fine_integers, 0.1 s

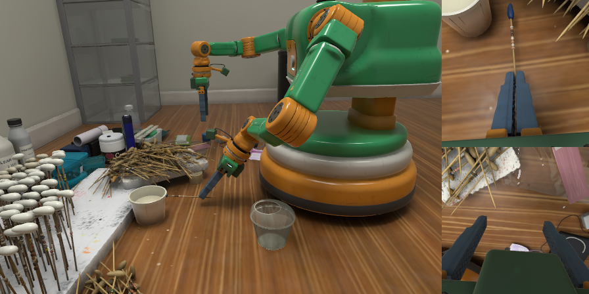R 397 -227 180, 0 -1 -100, 0 -100 1, 80. L 371 103 37, 60 -3 -80, -5 -100 0, 2. Camera 268 829 428, 7 -94 -33, -100 -6 -4
39651,-22697,17964,31350,8,7,8000,37113,10307,3676,29621,-802,9974,170

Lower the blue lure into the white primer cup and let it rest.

39646,-22718,17953,31339,5,7,8000,37137,10310,4468,29667,-777,9697,13
